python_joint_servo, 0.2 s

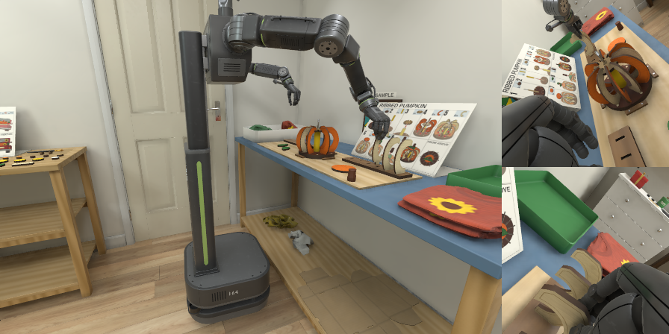R joints 83 43 -118 75 59 -76 132, 565 -391 942, 5 0 -100, 9 -100 0, 0, tips 12 32 104, 21 44 105, 5 45 104, -8 34 53, -17 33 48. L joints 84 64 -98 105 108 -47 -40, 486 212 1060, 0 0 -100, -33 94 0, 14, tips 13 -26 105, 20 -53 105, 5 -53 105, -8 -34 56, -18 -33 50. Torso joints 860. Base. Camera -162 -1119 1088, 26 92 -28, 96 -28 -1
right.servo_j([1.448, 0.751, -2.062, 1.304, 1.027, -1.330, 2.310])
right.gripper.move(0.000)
right.move_thumb(0.012, 0.032, 0.104)
right.move_index(0.021, 0.044, 0.105)
right.move_middle(0.005, 0.045, 0.104)
right.move_ring(-0.008, 0.034, 0.053)
right.move_little(-0.017, 0.033, 0.048)
left.servo_j([1.474, 1.118, -1.707, 1.827, 1.878, -0.828, -0.706])
left.gripper.move(0.014)
left.move_thumb(0.013, -0.026, 0.105)
left.move_index(0.020, -0.053, 0.105)
left.move_middle(0.005, -0.053, 0.105)
left.move_ring(-0.008, -0.034, 0.056)
left.move_little(-0.018, -0.033, 0.050)
torso.move(0.860)
base.move(0.000, 0.000, 0.000)

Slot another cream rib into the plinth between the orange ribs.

right.servo_j([1.592, 0.777, -2.124, 1.382, 1.065, -1.331, 2.214])
right.move_thumb(0.018, 0.068, 0.082)
right.move_index(0.015, 0.026, 0.096)
right.move_middle(0.004, 0.030, 0.095)
right.move_ring(-0.008, 0.034, 0.052)
right.move_little(-0.017, 0.033, 0.047)
left.servo_j([1.472, 1.118, -1.707, 1.826, 1.879, -0.826, -0.708])
left.gripper.move(0.015)
left.move_thumb(0.012, -0.025, 0.105)
left.move_index(0.020, -0.054, 0.105)
